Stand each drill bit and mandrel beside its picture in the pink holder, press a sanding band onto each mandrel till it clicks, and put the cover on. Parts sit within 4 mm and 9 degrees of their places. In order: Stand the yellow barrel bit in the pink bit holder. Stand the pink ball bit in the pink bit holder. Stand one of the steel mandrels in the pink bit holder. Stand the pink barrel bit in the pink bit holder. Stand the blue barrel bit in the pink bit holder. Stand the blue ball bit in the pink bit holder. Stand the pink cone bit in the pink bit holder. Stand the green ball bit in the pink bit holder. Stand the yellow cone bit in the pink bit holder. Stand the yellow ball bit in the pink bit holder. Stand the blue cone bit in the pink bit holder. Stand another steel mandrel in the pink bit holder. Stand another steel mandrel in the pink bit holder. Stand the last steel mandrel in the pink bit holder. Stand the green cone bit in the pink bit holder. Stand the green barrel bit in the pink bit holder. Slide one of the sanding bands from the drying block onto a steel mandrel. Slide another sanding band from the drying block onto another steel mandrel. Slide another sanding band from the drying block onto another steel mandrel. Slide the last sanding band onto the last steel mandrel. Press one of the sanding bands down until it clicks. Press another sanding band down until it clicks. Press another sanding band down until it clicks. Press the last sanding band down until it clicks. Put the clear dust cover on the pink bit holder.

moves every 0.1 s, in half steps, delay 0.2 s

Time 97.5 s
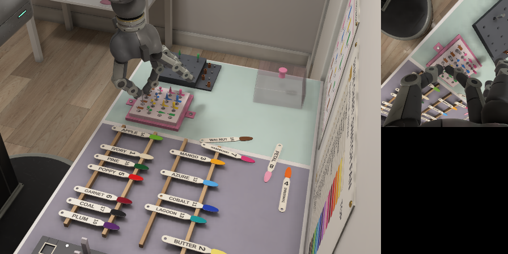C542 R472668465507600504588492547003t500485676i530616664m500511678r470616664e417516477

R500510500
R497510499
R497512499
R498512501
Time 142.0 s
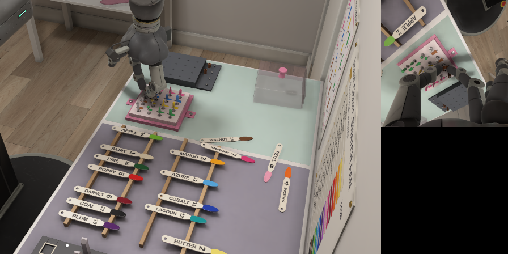C542 R474672471495600506442492581012t500481676i530619661m500517678r470620660e423520466

R518466521i500501499r500502498
R537468544500498500500e499496528
R557482565500494500500i500503497e521510535
R570494577500490500500
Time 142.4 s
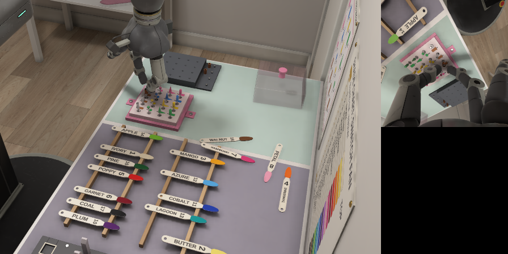C542 R477666475495600506442492581012t500481676i530623659m500517678r470624657e421518469

R573500580500488500500
R574500582500488500500
R571500581500490500500
R570500577499490498500
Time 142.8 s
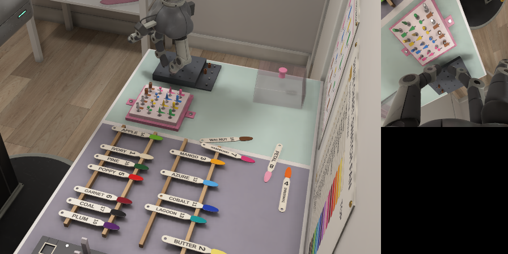C542 R492664491494600506436492576012t500481676i530623659m500517678r470624657e430525476

R563502571501492497500
R554504562501494497500
R542510547
R531518534500498500500
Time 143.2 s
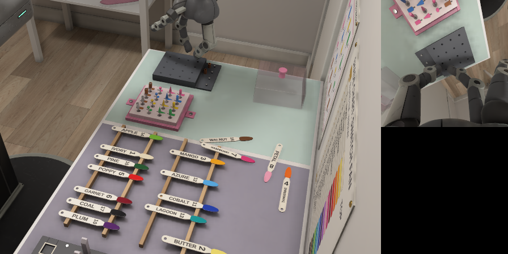C542 R507664508494600505431492572012t500481676i530623659m500517678r470624657e439533483

R517522517
R506520506
R500510500501500497500
R500502500
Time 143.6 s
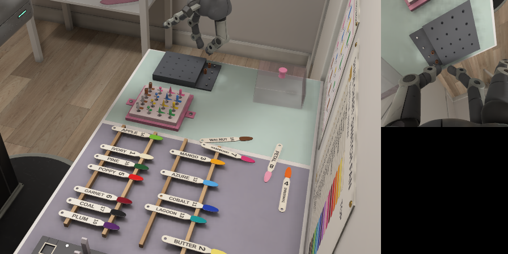C542 R512668514493600505430492571012t500481676i530623659m500517678r470624657e443538485

hold
hold
R499508498
R499514498
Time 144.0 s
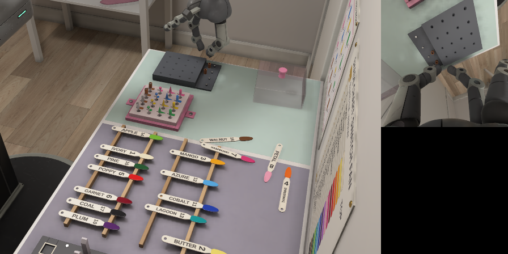C542 R513669514494600505430492571012t500481676i530623659m500517678r470624657e443538485

R499520498
R500520500
R500516500
R500510500
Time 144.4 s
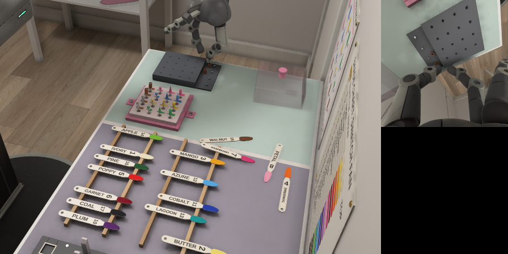C542 R512673514494600506430492571012t500481676i530622659m500517678r470624657e445540485

R500508500
R500506500
R503504503
R507504508
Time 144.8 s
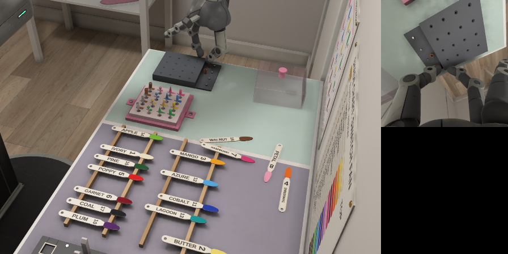C542 R513675514495600506430492571012t500481676i530622659m500517678r470624657e446541485

R508502512
R508502510t500499500e504508511
R506498506e501504510
R503494503
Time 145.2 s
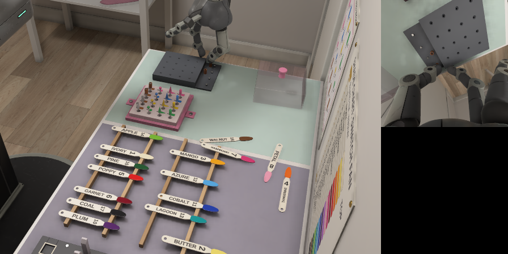C542 R514675515495600505430492571012t500482676i530622659m500517678r470624657e446542486

R502492499500508500500
R502492495500518500500
R504496494499526498500
R504500494497530499500
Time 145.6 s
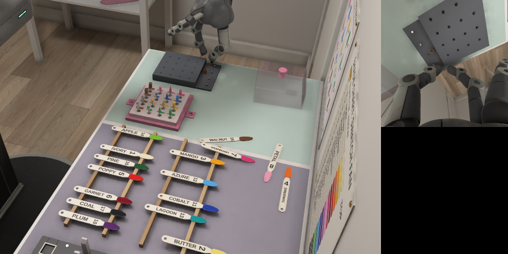C542 R515674516495600506431492572012t500481676i530622659m500517678r470624657e446542487

R502500495497530499500
R503500497497530499500
R504500494497530499500
R505500496497530499500
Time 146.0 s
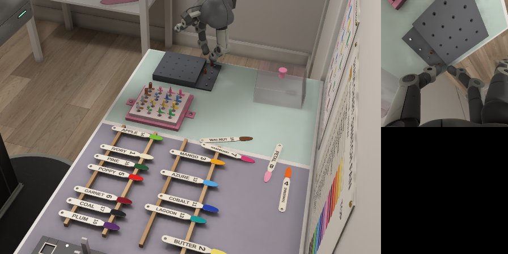C542 R516673515497600505451494587012t500481676i530622659m500517678r470624657e445541490

R505500496500530500500
R505500496500530500500
R506502492497530499500
R504502494497526499500
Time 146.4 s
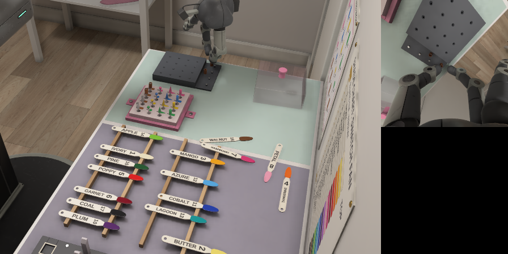C542 R517674514498600505473495596012t500481676i530622659m500517678r470624657e445541492

R503500497499514498500
R501500497500504500500
hold
hold
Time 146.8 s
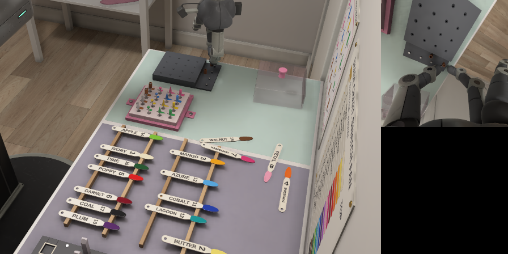C542 R518674513500600504488496599012t500481676i530622659m500517678r470624657e444541493

R498506501500508500500t500499500m500501500
R496512499500514500500
R496516499
R500516500
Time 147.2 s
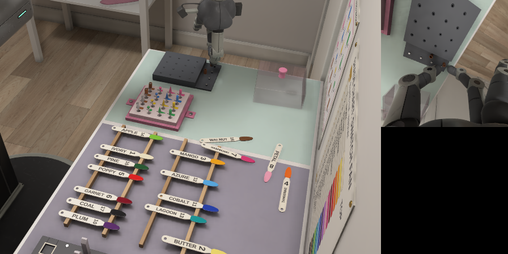C542 R518674513499600504490496599013t500481676i530623659m500517678r470624657e445541493

R500514500
R500510500
R500504500499502498500
R500504500
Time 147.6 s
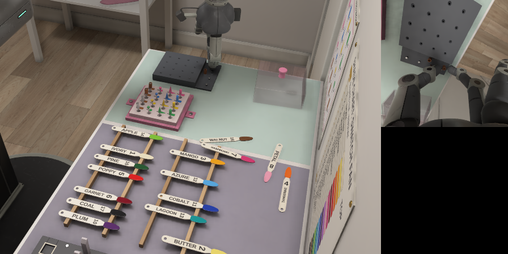C542 R517678513499600504494496600014t500480676i530622659m500518678r470624657e446543494

R500504500500500500500
hold
Rt500499501
hold
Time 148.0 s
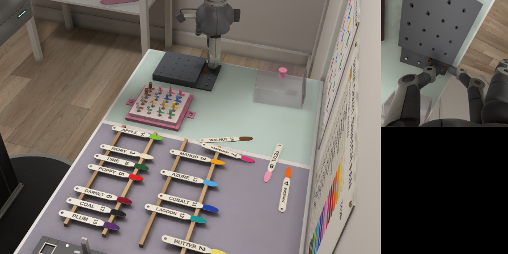C542 R517678513500600503495497600014t500481675i530623659m500518678r470624657e446543494

Rt500503501i500502498m500495500
Rt500504501m500494500
Rt500504500
Rt500505500m500494500
Rt500501499m500498499
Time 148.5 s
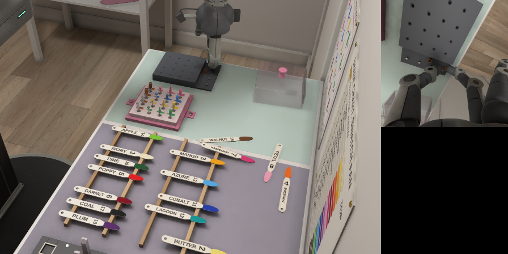C542 R517678512500600503495497600007t500483676i530622660m500513679r470624657e446543494

Rt500502499i500501499m500496498r500497503
R499502503i500500499r500496504
R499492503i500499500r500495504
R500476500r500494505
